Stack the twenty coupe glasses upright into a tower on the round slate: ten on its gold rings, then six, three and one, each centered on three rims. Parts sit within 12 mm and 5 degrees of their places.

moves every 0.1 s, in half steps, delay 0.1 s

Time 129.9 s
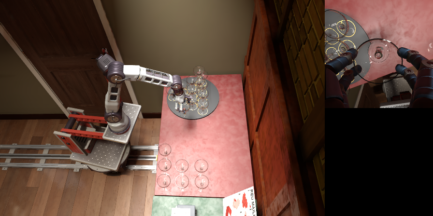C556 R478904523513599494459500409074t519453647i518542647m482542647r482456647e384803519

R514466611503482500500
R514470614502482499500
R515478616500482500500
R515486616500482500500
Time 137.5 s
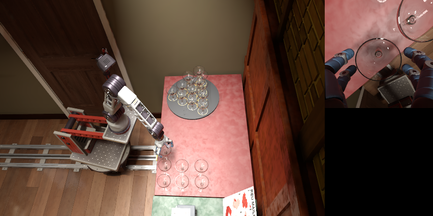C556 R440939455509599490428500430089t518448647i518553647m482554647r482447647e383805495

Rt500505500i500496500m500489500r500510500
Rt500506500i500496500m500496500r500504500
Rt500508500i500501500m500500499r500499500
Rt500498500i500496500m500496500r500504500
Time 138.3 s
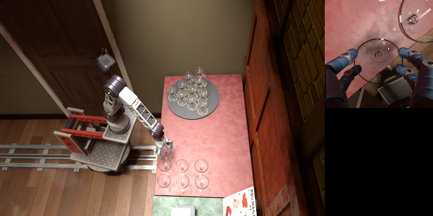C556 R440940455510599490428500430074t518453647i518543647m482542647r482455647e384805495

R502462503500498500500i500485499
R504444512500494500500t500509499i500485498
R515434534500486500500
R527438566500476500500
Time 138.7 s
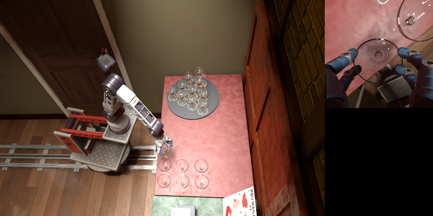C556 R440933456510599490430500429073t519454647i518543647m482541647r482456647e380803498

R537448588500466500500
R539456597500460500500
R538460593502458499500
R535462589503458500500
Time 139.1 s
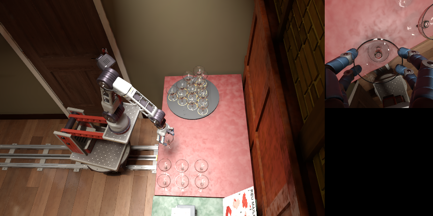C556 R445923469511599491443499418073t519454646i518543646m482541647r482456647e373800507

R534466585503460500500
R533468584502460499500
R533470581502458499500
R532470579500458500500
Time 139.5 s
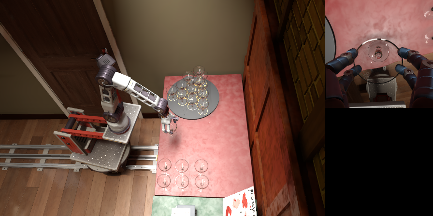C556 R453915489513599496472500404073t519454646i518543646m482541647r482456647e371799512

R533470576501460502500
R530470576503460500500
R531470575502460499500
R530470576502460499500
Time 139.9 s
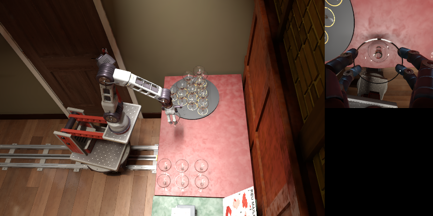C556 R460909505513599500500500400073t519454646i518543646m482541647r482456647e371799515

R531472578500460500500
R533474576503458500500
R532476579503458500500
R533478581502460499500
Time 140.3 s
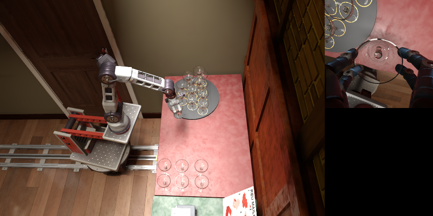C556 R466904521513599503529499404073t519454646i518543646m482541647r482456647e374800518

R534484585500460500500
R536490587500460500500
R538496590502460499500
R537500595502460499500
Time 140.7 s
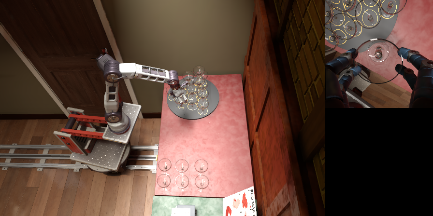C556 R472901535512599506551500414073t519454646i518543646m482541647r482456647e380801521

R540508599501460502500
R541510603501460502500
R540512596502466499500
R533510581502476499500
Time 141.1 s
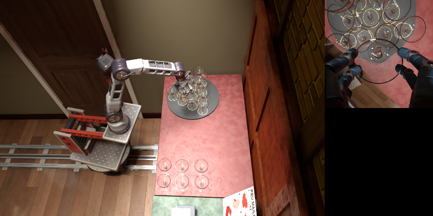C556 R481901557508599510575500434073t519454646i518543646m482541647r482456647e391806528

R522512557502486499500
R511516530
R503514510502498499500
hold
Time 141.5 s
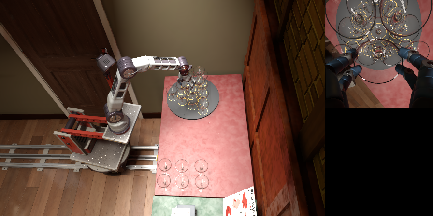C556 R486904570508599511583500444073t519454646i518543646m482541647r482456647e397809534

R500502500
hold
hold
R504508502
R507518505
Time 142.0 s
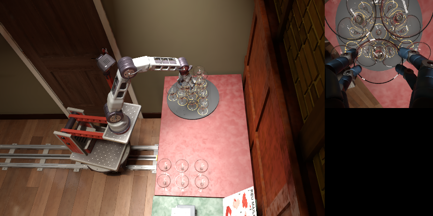C556 R486905570508599512583500444073t519454646i518543646m482541647r482456647e398810534

R505520503
R501512502
hold
hold
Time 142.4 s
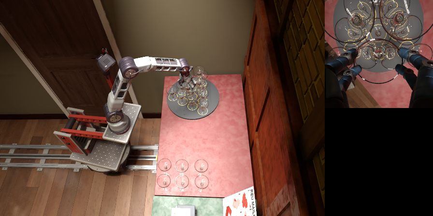C556 R487909570508599512583500444073t519454646i518543646m482541647r482456647e400811535

R500500500
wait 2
R500500500t500504500i500492499m500492499r500510499
R500502500t500501500i500500501m500499500r500500501
Rt500499500i500501500m500501500r500499500
hold
Rt500499500i500500499m500501500r500499500
Rt500499500i500501500r500499500
Rt500495500i500505500m500505500r500495500
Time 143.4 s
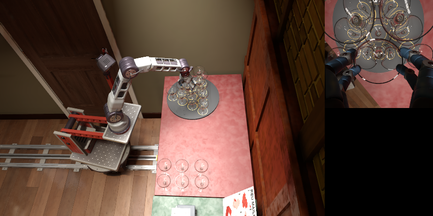C556 R487909571508599512583500444077t519452646i518545646m482544647r482454647e400811535

Rt500491500i500511500m500512500r500492500
Rt500489500i500513500m500514500r500489500
R499500498t500490500i500512500m500513500r500488500
R494502489500502500500t500492500i500509500m500510499r500490499
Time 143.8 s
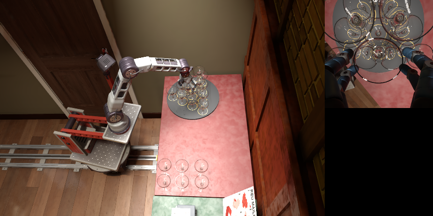C556 R487909571508599512583500444095t519444647i518554647m482553647r482447647e400811535

R486504476500506500500t499496500
R474506454500514500500i500503500m500504500
R462508436500520500500
R451512416500528500500
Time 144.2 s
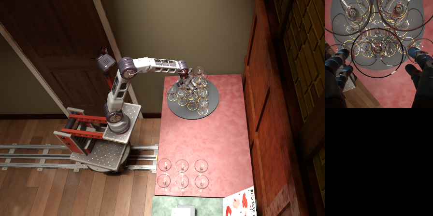C556 R484910566508599511580500441110t518436647i518563647m482563646r482437647e397809532

R444516404500534500500
R439516398498538501500
R441516396498540501500
R445516398498540501500
